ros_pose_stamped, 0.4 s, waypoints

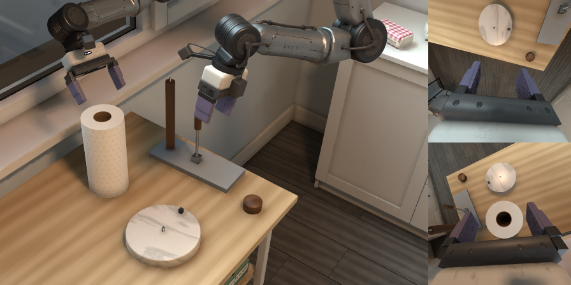R 346 -101 1081, 20 68 -71, 96 -29 0, 94. L 302 184 1120, 26 -11 -96, -96 9 -27, 67. Base. Camera 1149 695 1843, -66 -40 -63, -54 84 5
right_pose: {position: {x: 0.3465, y: -0.1007, z: 1.0809}, orientation: {x: -0.741, y: -0.551, z: -0.308, w: 0.229}}
right_gripper: {position: 0.0940}
left_pose: {position: {x: 0.3024, y: 0.1844, z: 1.1205}, orientation: {x: -0.661, y: 0.736, z: -0.130, w: 0.063}}
left_gripper: {position: 0.0673}
base: {forward: 0.0000, left: 0.0000, turn_left: 0.000}

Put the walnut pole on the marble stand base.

right_pose: {position: {x: 0.3469, y: -0.1006, z: 1.0812}, orientation: {x: -0.742, y: -0.550, z: -0.307, w: 0.229}}
left_pose: {position: {x: 0.2515, y: 0.0984, z: 1.1074}, orientation: {x: -0.370, y: 0.925, z: -0.067, w: 0.062}}
left_gripper: {position: 0.0625}
base: {forward: -0.0005, left: 0.0000, turn_left: 0.000}
